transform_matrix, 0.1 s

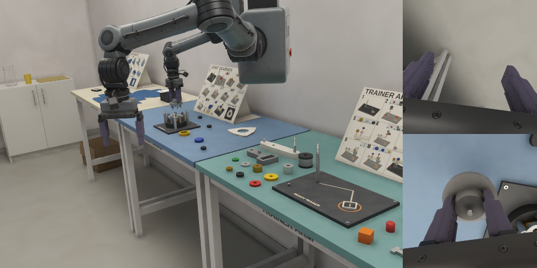R 570 -528 112, 0 -1 -100, -91 42 0, 38. L 349 599 248, 0 0 -100, 99 13 0, 94. Base. Camera -178 1623 601, 26 -92 -30, -97 -25 -7
right matrix: -0.416 -0.909 0.001 0.570 -0.909 0.416 -0.010 -0.528 0.008 -0.005 -1.000 0.112; gripper: 0.038
left matrix: -0.135 0.991 0.000 0.349 0.991 0.135 0.001 0.599 0.001 0.000 -1.000 0.248; gripper: 0.094
base: 0.000 0.000 0.000

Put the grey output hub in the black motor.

right matrix: -0.371 -0.929 -0.004 0.557 -0.929 0.371 0.001 -0.481 0.000 0.004 -1.000 0.131; gripper: 0.028
left matrix: -0.135 0.991 0.000 0.349 0.991 0.135 0.002 0.600 0.002 0.000 -1.000 0.248
